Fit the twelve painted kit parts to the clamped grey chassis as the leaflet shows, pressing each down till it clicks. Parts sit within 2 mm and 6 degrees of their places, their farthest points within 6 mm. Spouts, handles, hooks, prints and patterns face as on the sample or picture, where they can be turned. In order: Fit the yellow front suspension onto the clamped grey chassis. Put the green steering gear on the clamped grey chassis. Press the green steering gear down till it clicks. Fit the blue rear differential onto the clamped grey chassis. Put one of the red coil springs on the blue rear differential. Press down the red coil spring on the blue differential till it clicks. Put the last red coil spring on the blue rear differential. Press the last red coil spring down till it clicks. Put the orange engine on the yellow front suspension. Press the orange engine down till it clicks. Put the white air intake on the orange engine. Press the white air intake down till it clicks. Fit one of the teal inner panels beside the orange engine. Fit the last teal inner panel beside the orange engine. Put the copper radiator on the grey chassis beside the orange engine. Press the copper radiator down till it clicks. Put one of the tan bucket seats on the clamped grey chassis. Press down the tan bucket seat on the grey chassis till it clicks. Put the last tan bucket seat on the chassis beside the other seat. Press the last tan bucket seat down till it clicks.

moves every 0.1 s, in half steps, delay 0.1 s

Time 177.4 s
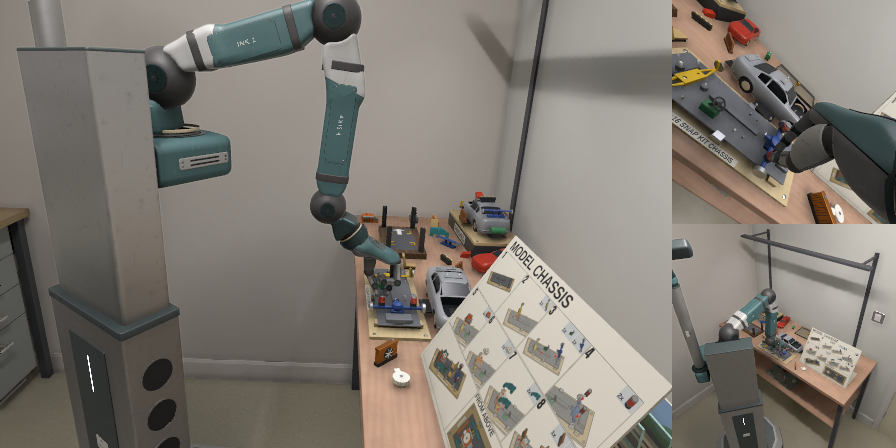C518 R528612476506600500600494498000t515539624i516555625m506543575e498474473

Rt500498501
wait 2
R497516500t500492500i499506500
R498504499t500490500i499507500
R501492498t500489501i499507501
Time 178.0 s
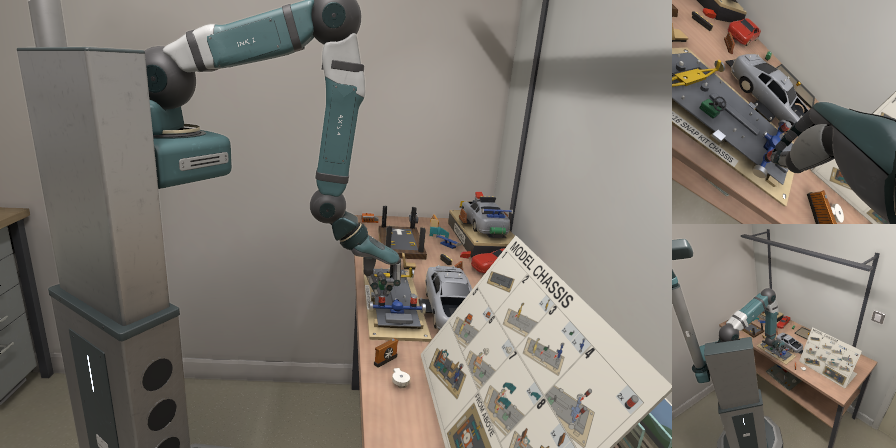C518 R528612476505600500600495498001t515534624i516558625m506543575e498473473

R503480500t500495500i499507501
R500482500t500501500i500501500
Rt500503500i500498500
Rt500503500
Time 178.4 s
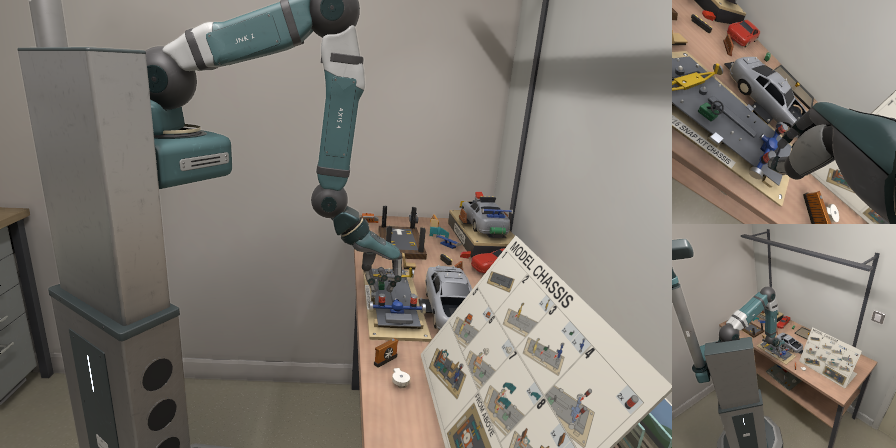C518 R528609476505600500600495498007t515531625i515562626m506543575e497470473

hold
R500498500
R499486502
R499474507498496499500
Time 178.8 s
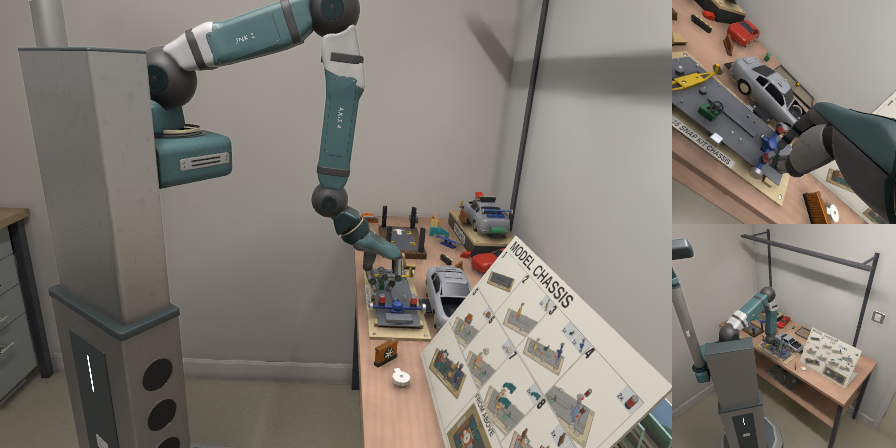C518 R528608476505600500600495498004t515532624i515561626m506543575e496469473

R497468531494484498500
R494470559489470498500
R492470586483456496500
R486468602480448493500
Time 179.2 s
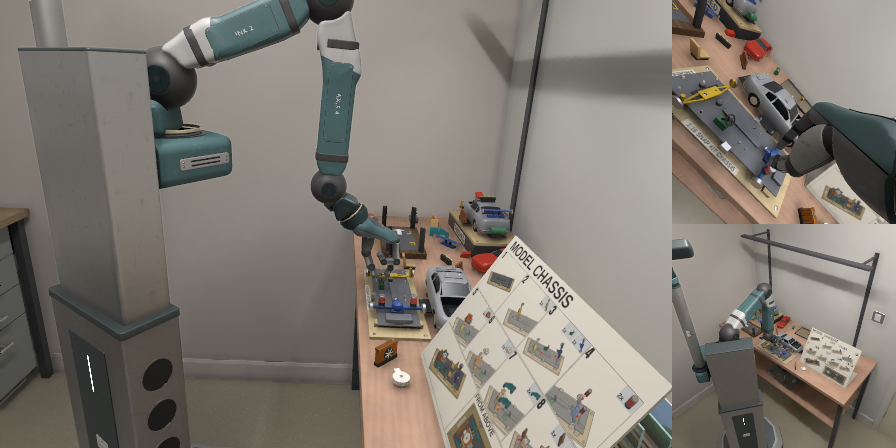C518 R527603484507600495599494514004t515533624i515561626m506543575e494464478

R479468606479444490500
R475472602479448490500
R476478585485458493500
R480484562490470494500
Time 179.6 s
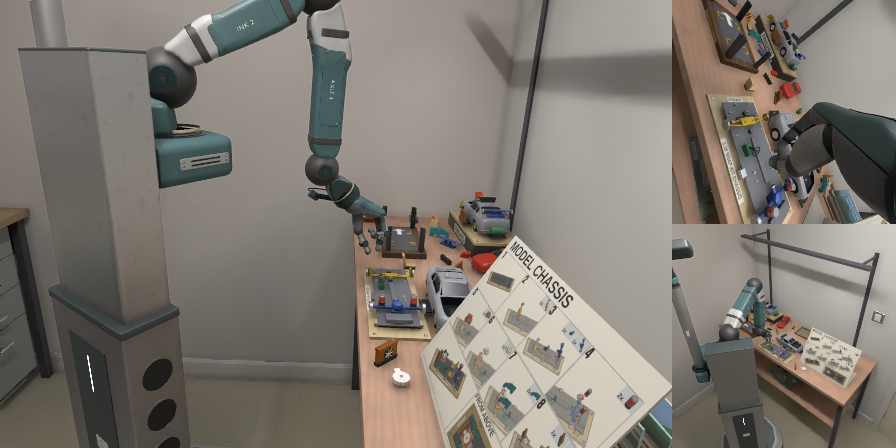C518 R523595506519597483583493555004t515533624i515561626m506543575e487457495

R490490533495484496500
R495496515498494499500
hold
hold
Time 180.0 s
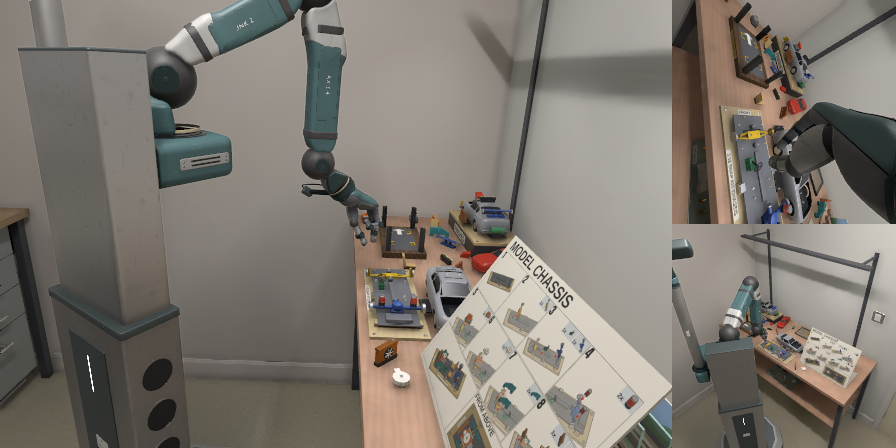C518 R522594511522596483579493561004t515533624i515561626m506543575e486456498

hold
hold
B502500502
B510500505
B521500510
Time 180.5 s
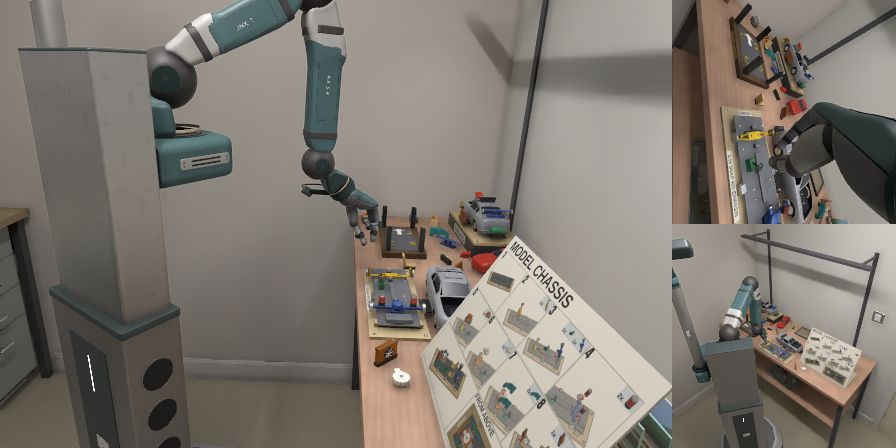C518 R522594512522596483579493561004t515533624i515561626m506543575e486456500

B533500515
B543501520
B552501524
B558501526
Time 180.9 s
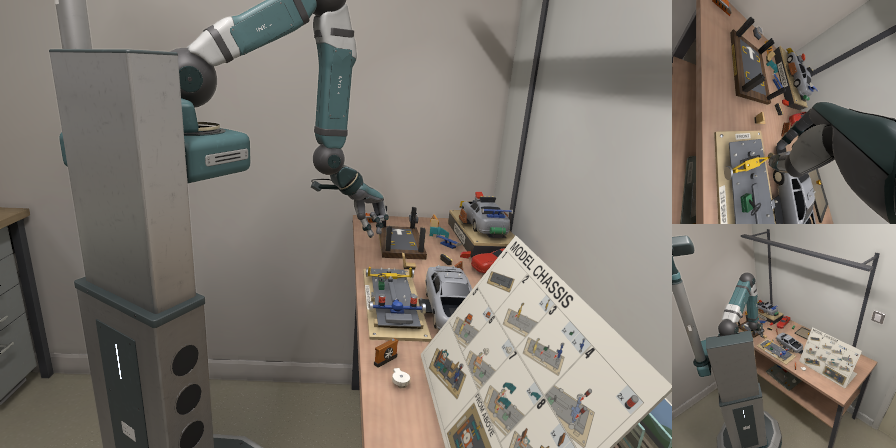C518 R528594530523596484576493565004t515533624i515561626m506543575e491456512

B563502528
B566502530
B567502529
B567502529
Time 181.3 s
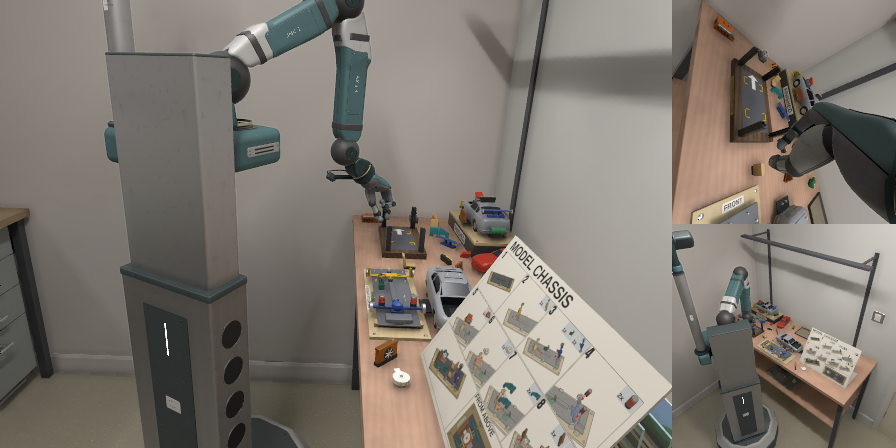C518 R537594562524596486570493571004t515533624i515561626m506543575e502456541

B563502529
B559502526
B552501523
B545501519
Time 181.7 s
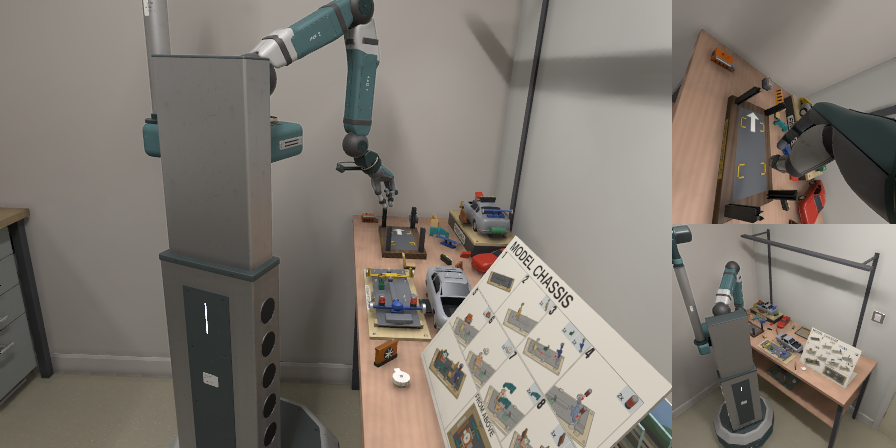C518 R543594595525596488564493577004t515533624i515561626m506543575e510456571

B535501516
B524501511
B512500504
hold
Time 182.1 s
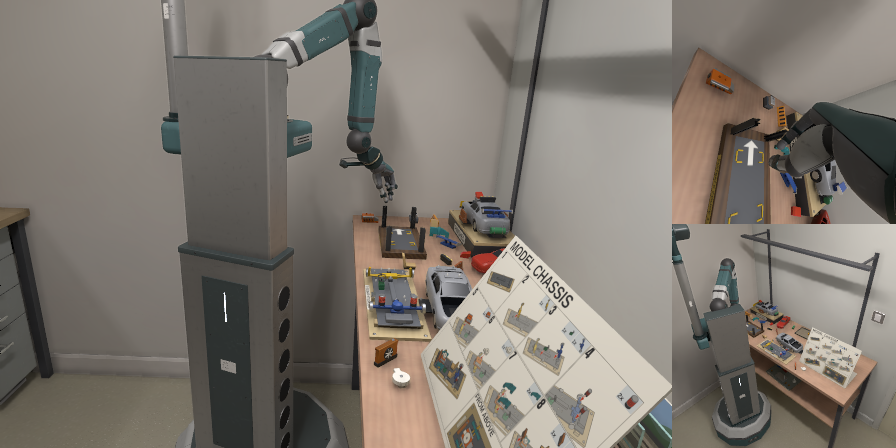C518 R545594612525596489560493579004t515533624i515561626m506543575e513456589

hold
hold
hold
hold
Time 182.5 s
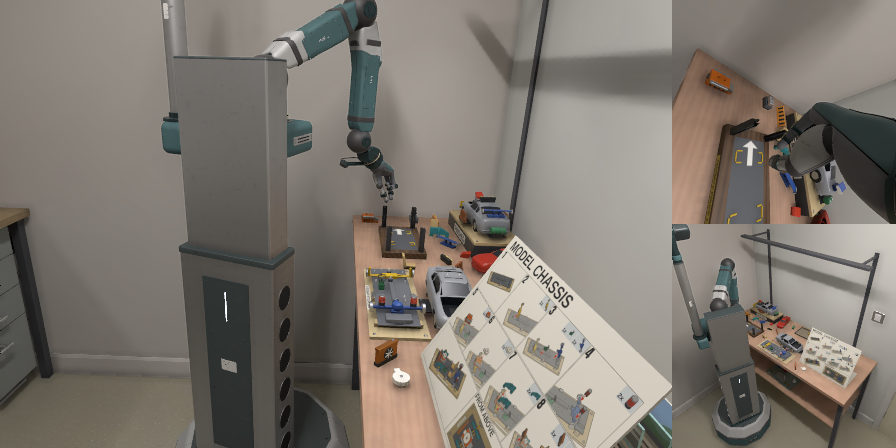C518 R545594612526596489560493579004t515533624i515561626m506543575e513456590

hold
hold
R500496521497492497500t500489500i500511500
R499492547495480493500t500480500i500520500
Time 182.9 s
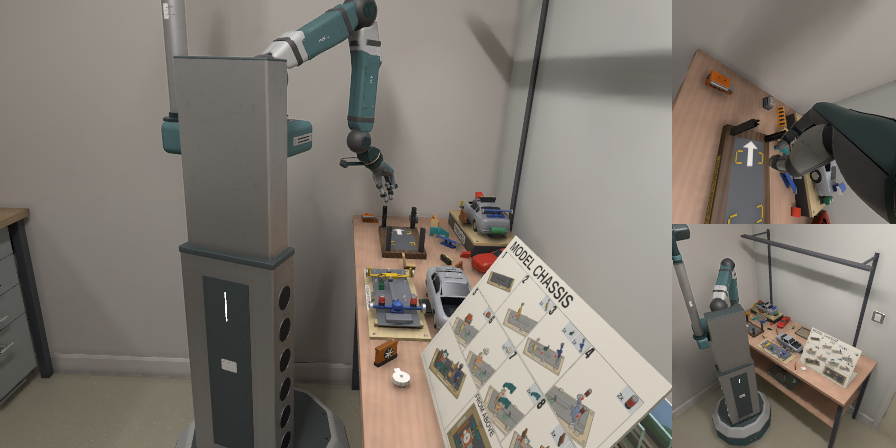C518 R545594613526596489558493581008t515530625i515563626m506544575e513456591

R494492574491470489500
R488498593489462488500
R483516602489460485500
R478536602492460485500
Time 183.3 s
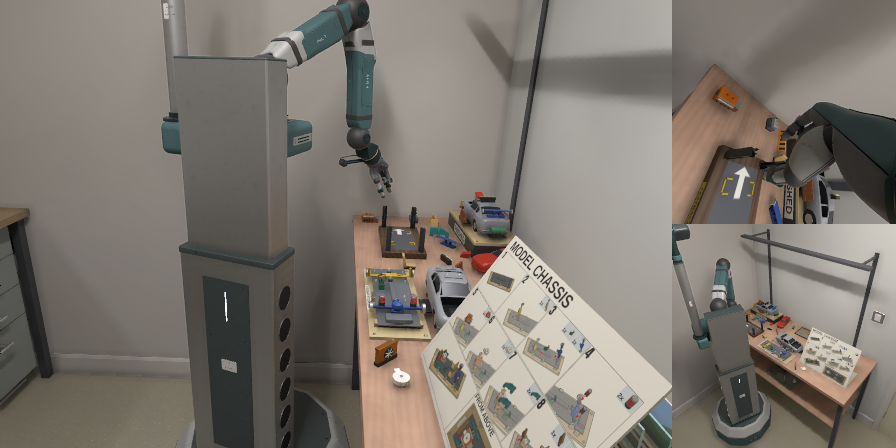C518 R543594631538592490535496593034t515513624i515581626m506543575e507458599

R473554598492462485500
R471566589493466486500
R470572580495470488500
R471574570496474489500
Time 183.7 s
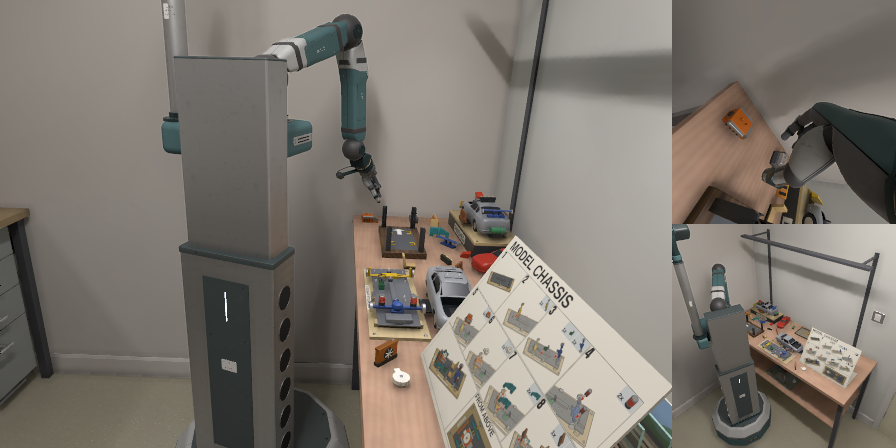C518 R539605648548588495513499599034t515513624i515581626m506543575e505468609

R477564548498482493500
R484550528498490496500
R492526512
R496508505501498498500
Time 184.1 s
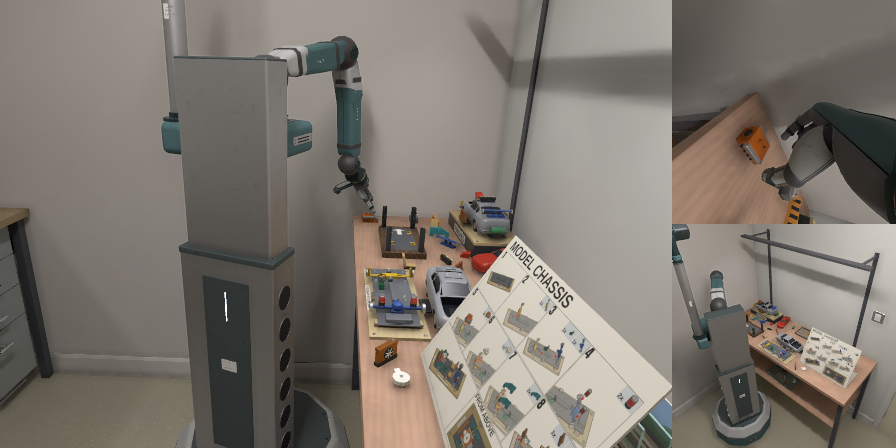C518 R536618657552585499501501600034t515513624i515581626m506543575e502484617

hold
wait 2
R500500500
hold
hold
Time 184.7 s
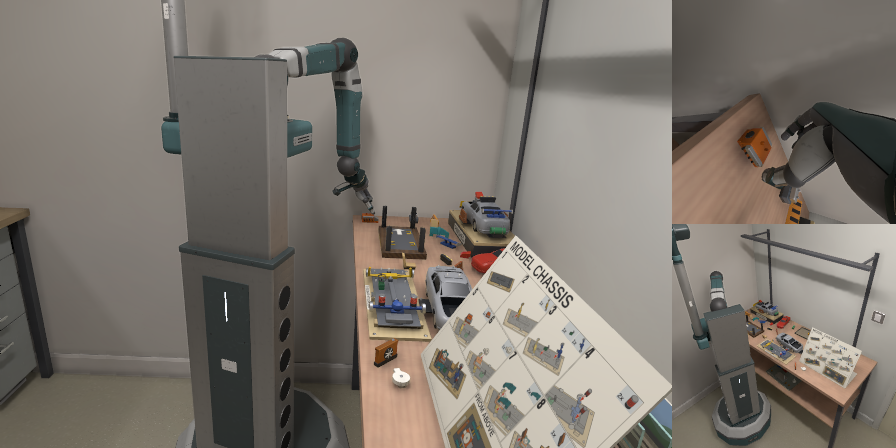C518 R535618658553585500501500600034t515513624i515581626m506543575e502484617

R490510496
R481522494499498502500
R485528495
R494526498
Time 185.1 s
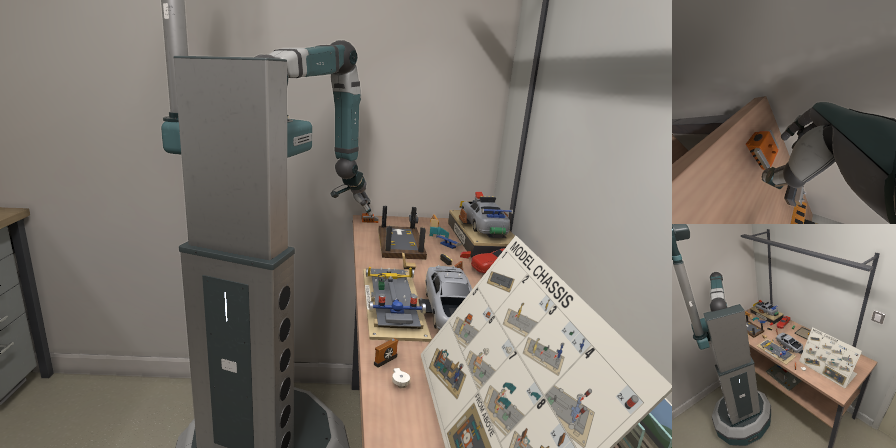C518 R533622657552585500500501600034t515513624i515581626m506543575e502487618

R498516499
hold
hold
hold
Rt500506500i500495500
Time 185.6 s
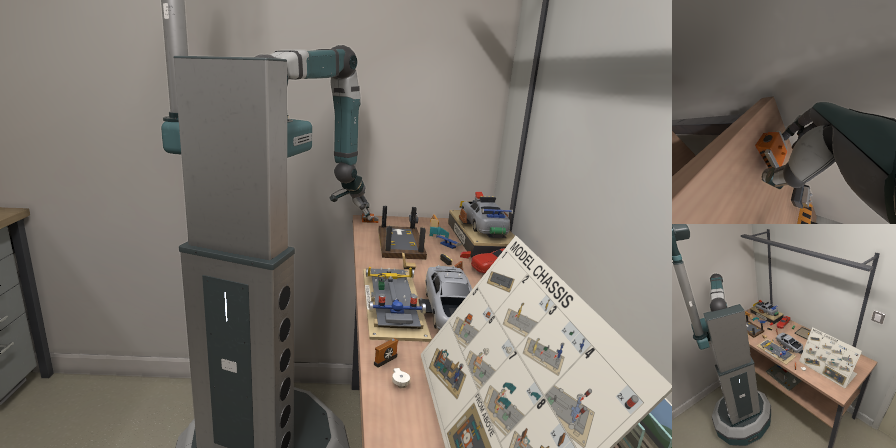C518 R533624657552585500500500600034t515513624i515581626m506543575e502489618

hold
Rt500506500i500495500
Rt500504500i500494500
Rt500504500i500494500
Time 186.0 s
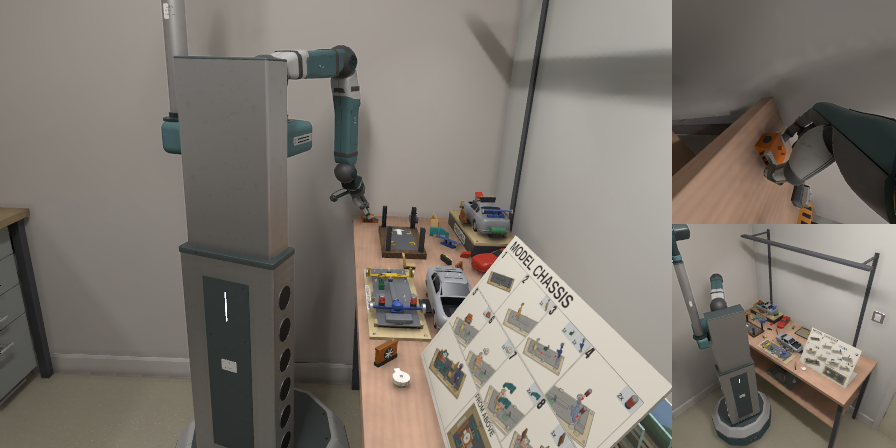C518 R533624657552585500500501600026t515518625i515575626m506543575e502489618

Rt500502499i500496499m500500499
Rt501510498i501490498m500500497
Rt502517497i502484496
Rt501519496i502482496m500500497
Rt501519496i502481496m500500497
Rt501519496m500500497
Rm500500497
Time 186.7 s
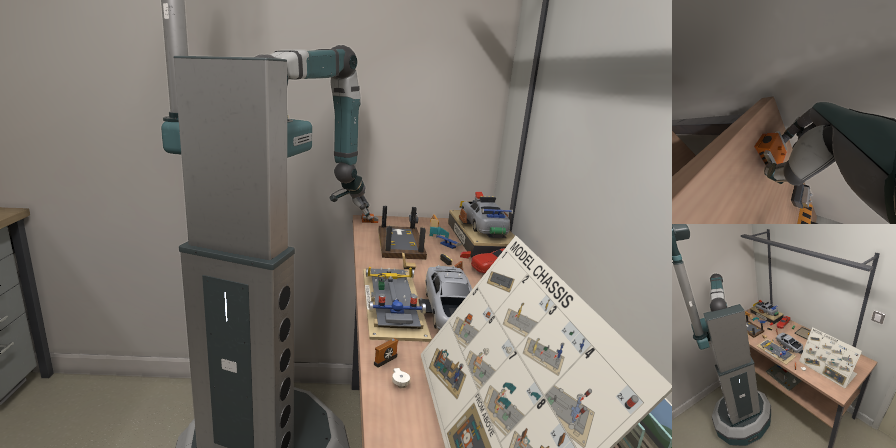C518 R533624657552585500500501600023t515520624i515573626m507544569e502489618

Ri502481495m500500497
R500492500
R500476500m500500497
R500454500
R500432500m500500497
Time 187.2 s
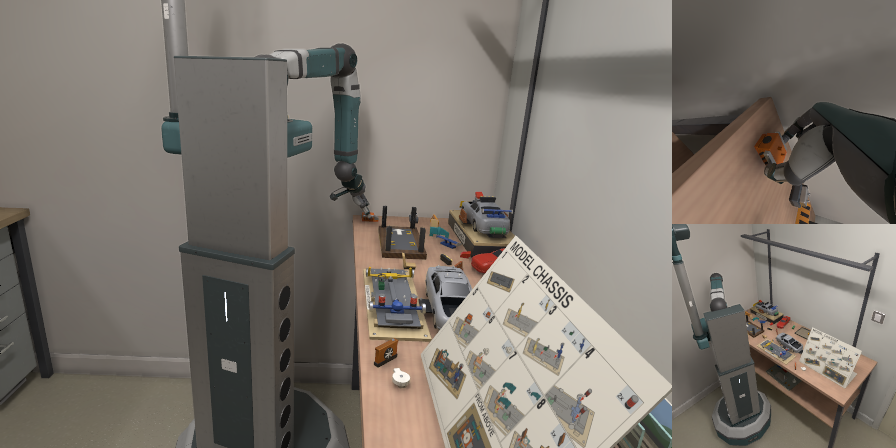C518 R533620657552585500500501600023t515519624i515573625m507544566e501484618

R504412495500502500500
R512394486500504500500
R529402464500510500500m500501499
R550432433500518500500
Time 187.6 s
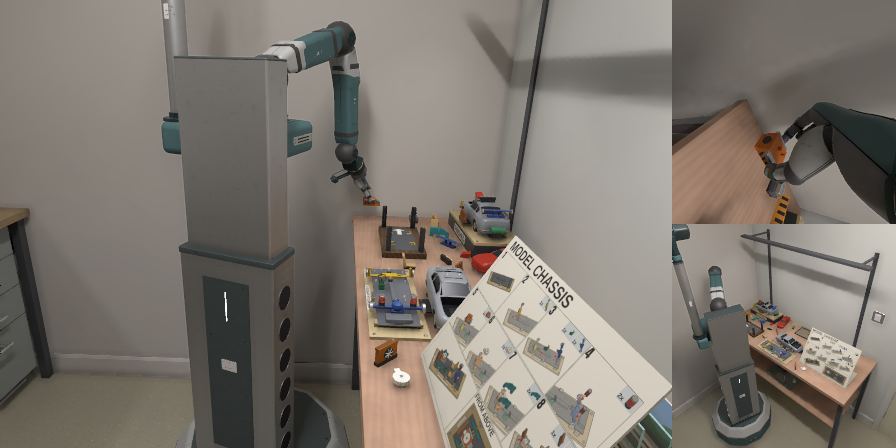C518 R533604655552585499501500600023t515519624i515572625m507544564e500470614

R566464409500524500500
R568486397500526500500
R563496391500528500500
R557500385500528500500
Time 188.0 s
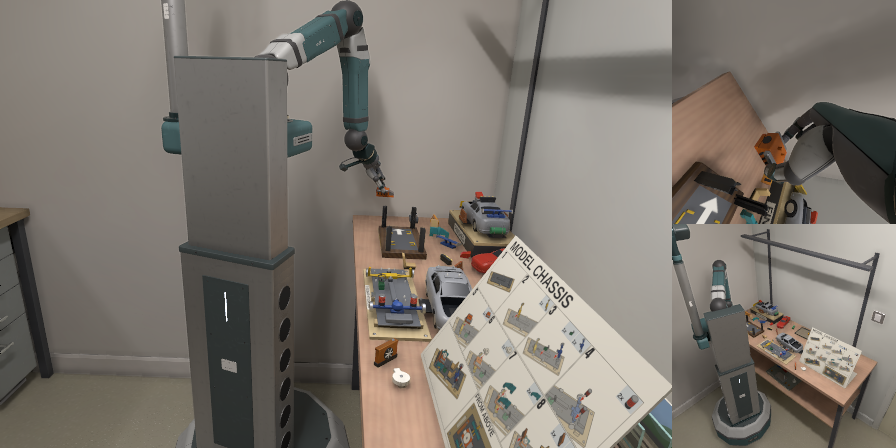C518 R545594638551585491517500599024t515519624i515572625m507545563e506460602

R552500381498528499500
R547500379498528499500
R538500377499528502500
R532500374500530500500
